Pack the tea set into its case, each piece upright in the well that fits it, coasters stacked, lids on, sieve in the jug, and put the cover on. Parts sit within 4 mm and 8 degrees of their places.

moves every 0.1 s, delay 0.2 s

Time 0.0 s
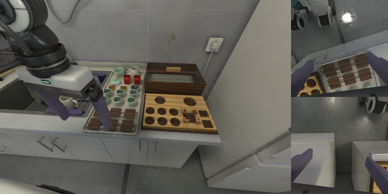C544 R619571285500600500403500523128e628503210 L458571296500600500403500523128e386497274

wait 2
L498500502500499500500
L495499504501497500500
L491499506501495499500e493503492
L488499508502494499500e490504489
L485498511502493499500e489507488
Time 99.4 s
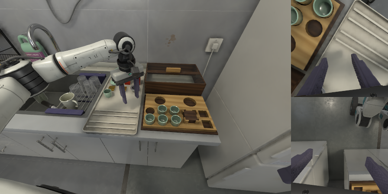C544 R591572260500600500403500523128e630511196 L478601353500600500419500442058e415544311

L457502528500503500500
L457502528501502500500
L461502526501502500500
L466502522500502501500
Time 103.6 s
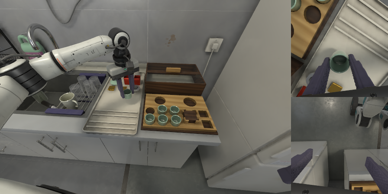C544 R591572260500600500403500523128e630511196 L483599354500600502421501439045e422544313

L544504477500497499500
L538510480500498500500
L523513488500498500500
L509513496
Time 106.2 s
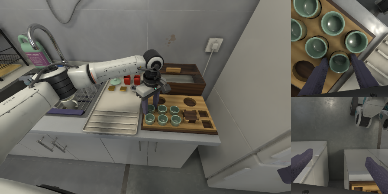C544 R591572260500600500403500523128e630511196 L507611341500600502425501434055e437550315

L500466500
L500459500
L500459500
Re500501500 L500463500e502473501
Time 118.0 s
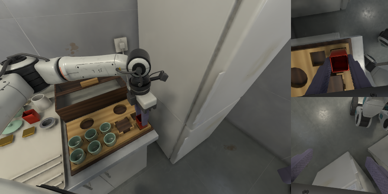C544 R591572260500600500403500523128e630511196 L497606321500600500553500415039e422543313

hold
L500502500
L500501500
hold
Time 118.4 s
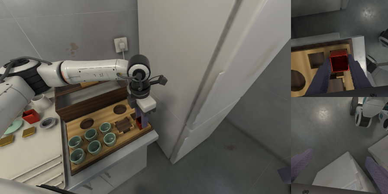C544 R591572260500600500403500523128e630511196 L497608321500600500553500415039e422544313

L500501500500500500510
L500501500500500500508
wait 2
L500499500
L500494500
L500487500
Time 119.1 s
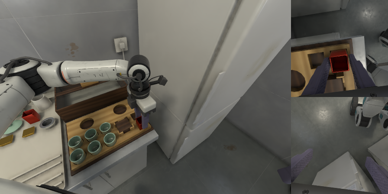C544 R591572260500600500403500523128e630511196 L497609321500600500553500415047e422544313

L500479500
L497473500500500500506
L485473501
L470479502
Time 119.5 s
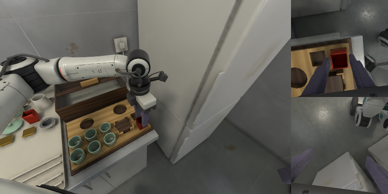C544 R591572260500600500403500523128e630511196 L496602321500600500553500415047e421540313

L458489503e463493486
L452496504e456496481
L449499504
L448500504
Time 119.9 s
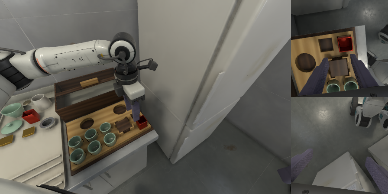C544 R591572260500600500403500523128e630511196 L482594322501600501553500415053e406537307

L448500503
L448500503
L448500504
L448500504
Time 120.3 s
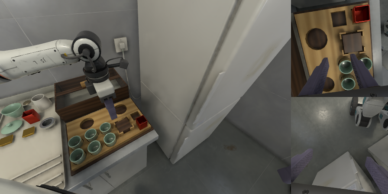C544 R591572260500600500403500523128e630511196 L460594323501600500553500415053e388538294

L448500504
L448500504
L448500504
L448500504
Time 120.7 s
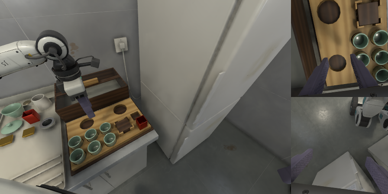C544 R591572260500600500403500523128e630511196 L437594325501600500553500415053e375538278

L448500504
L448500504
L448500504
L448501504
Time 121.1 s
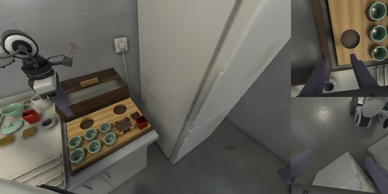C544 R591572260500600500403500523128e630511196 L414594326501600500553500415053e369538265

L448502504
L448503504
L448506504
L450509504
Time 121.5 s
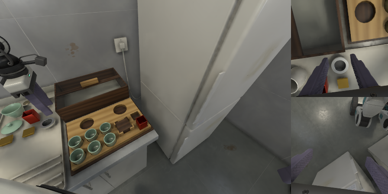C544 R591572260500600500403500523128e630511196 L391595328501600500553499415053e366537257

L454510504
L459510503
L471507502
L482504502
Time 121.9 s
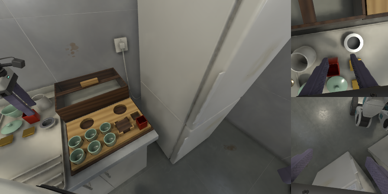C544 R591572260500600500403500523128e630511196 L370598329501600500553499415053e366537255

L492501501
hold
L500500500
hold
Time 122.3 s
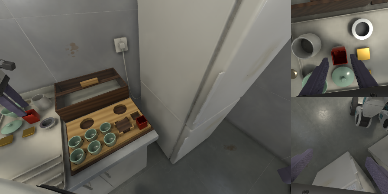C544 R591572260500600500403500523128e630511196 L363600330501600500553500415053e366537255

L500501500
L500504500
L501509500500500501500
L501515501
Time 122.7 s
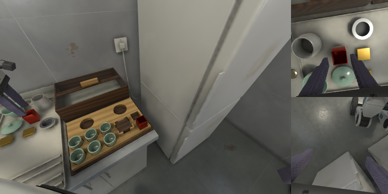C544 R591572260500600500403500523128e630511196 L363601330500600500553500415053e366537255

L500518500
L500517500
L500512500501500500460
L500507500501500500460
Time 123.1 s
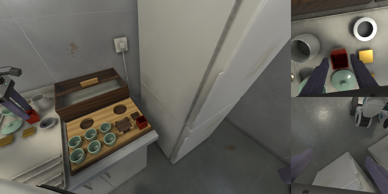C544 R591572260500600500403500523128e630511196 L363608330500600500553500415053e366537255

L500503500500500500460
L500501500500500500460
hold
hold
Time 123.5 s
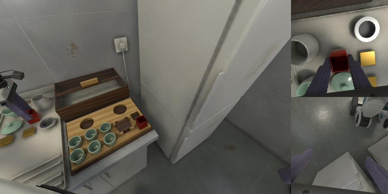C544 R591572260500600500403500523128e630511196 L363609330499600501553501415039e366537255

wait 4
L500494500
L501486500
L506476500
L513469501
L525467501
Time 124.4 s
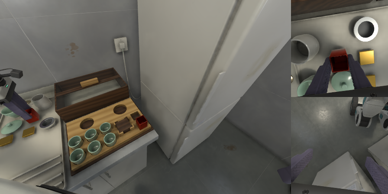C544 R591572260500600500403500523128e630511196 L364605330500600501553501415039e366536254

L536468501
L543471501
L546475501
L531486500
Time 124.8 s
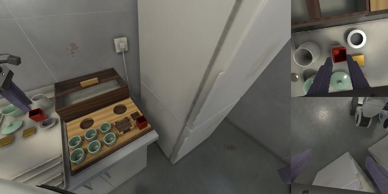C544 R591572260500600500403500523128e630511196 L376591330499600501553502415013e366536257

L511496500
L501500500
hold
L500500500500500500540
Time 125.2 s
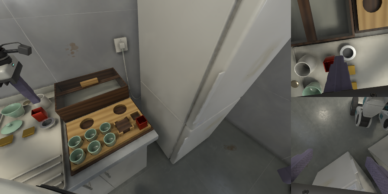C544 R591572260500600500403500523128e630511196 L387586331499600501553501415000e367537260

L498502500500500500540
L494505501500499500540
L486512503500498500540
L479519504500498500540
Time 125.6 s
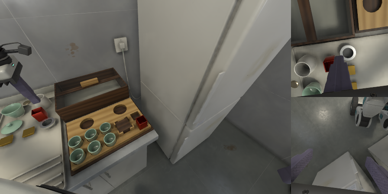C544 R591572260500600500403500523128e630511196 L386587331499600501553501415006e367537260

L475522504500498500526
L474522504500497499500
L478519504
L485513503500499500500
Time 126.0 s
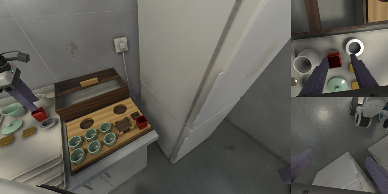C544 R591572260500600500403500523128e630511196 L375596332500600500556500417053e367537258

L492506501
hold
L500500500
hold
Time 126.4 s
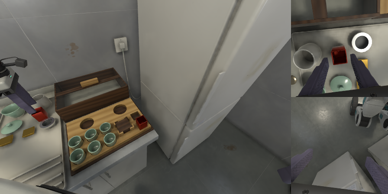C544 R591572260500600500403500523128e630511196 L371599333500600500557500418053e367537258

hold
L500503500500499500500
L500508500
L500514500500499500500
